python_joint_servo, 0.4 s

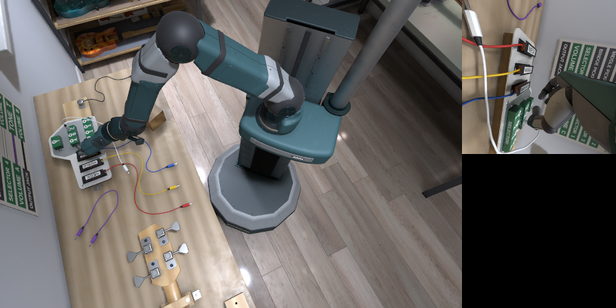R joints 64 44 111 -38 -65, 324 -587 885, -22 -78 -59, 95 -30 3, 10, tips 17 29 106, 18 65 108, 6 44 74. Torso joints 620. Base. Camera 562 6 1712, -41 -12 -90, -35 94 3
arm.servo_j([1.111, 0.768, 1.933, -0.665, -1.135])
arm.gripper.move(0.010)
arm.move_thumb(0.017, 0.029, 0.106)
arm.move_index(0.018, 0.065, 0.108)
arm.move_middle(0.006, 0.044, 0.074)
torso.move(0.620)
base.move(0.000, 0.000, 0.000)

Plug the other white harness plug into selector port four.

arm.servo_j([1.033, 0.727, 2.116, -0.724, -1.073])
arm.move_index(0.017, 0.064, 0.108)
